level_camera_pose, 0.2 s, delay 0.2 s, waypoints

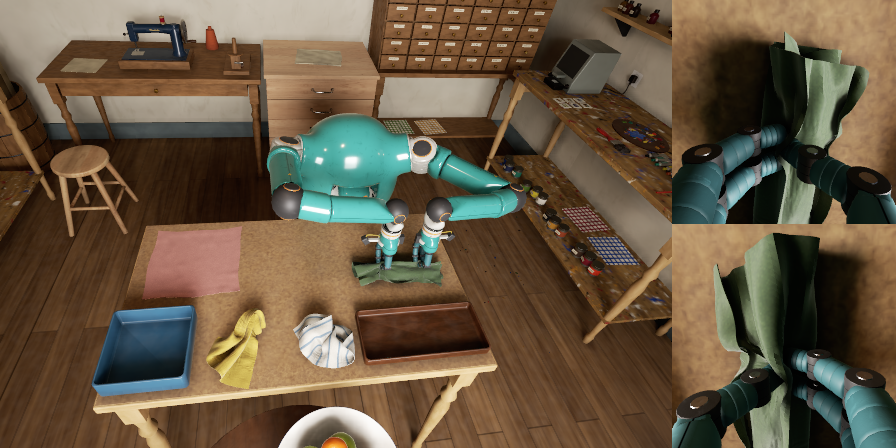R 216 959 829, -1 100 2, -12 -2 99, 0, tips 0 -6 143, 12 7 145, -12 6 145. L 340 957 843, -2 100 1, 14 2 -99, 0, tips 0 5 142, 12 -6 145, -12 -5 144. Base. Camera 1000, 5 69 72, 100 -7 0
R554740457499600502488498599000t500500500i500500500m500500500 L585739461498600501514502401000t500500500i500500500m500500500 B500500500

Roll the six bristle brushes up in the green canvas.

R554737457500600501488499599000t500511495i500491496m500492496 L585737460t500491495i500508496m500508497
